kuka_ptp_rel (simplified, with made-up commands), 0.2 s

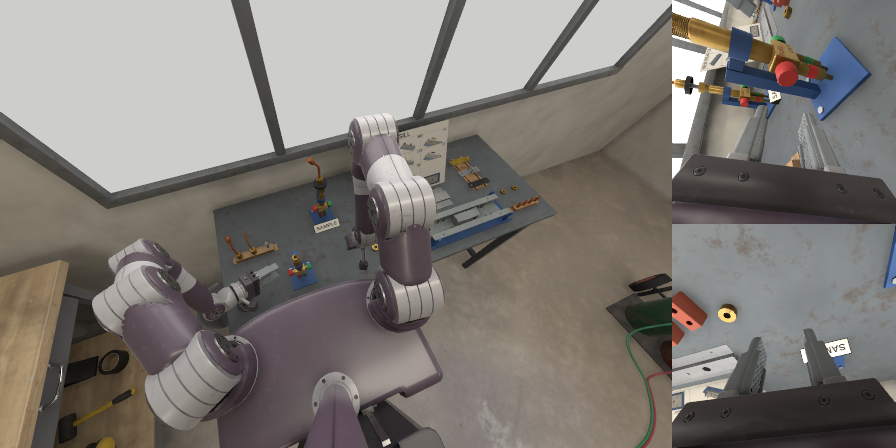R joints 8 45 30 128 0 -40 0, 327 -226 932, 29 -4 -95, 14 99 0, 45. L joints 25 79 30 92 -88 -71 76, 345 90 898, 32 -89 -32, -24 25 -94, 38. Torso joints 867. Base. Camera 5 -21 1726, 47 -18 -86, -36 -93 0

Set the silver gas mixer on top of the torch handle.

R: PTP_REL {A1 -0.17, A2 -0.07, A3 0.04, A4 0.10, A5 0.13, A6 -0.09, A7 0.05}
L: PTP_REL {A1 -7.12, A2 -10.78, A3 2.06, A4 6.05, A5 13.73, A6 9.26, A7 -10.13}
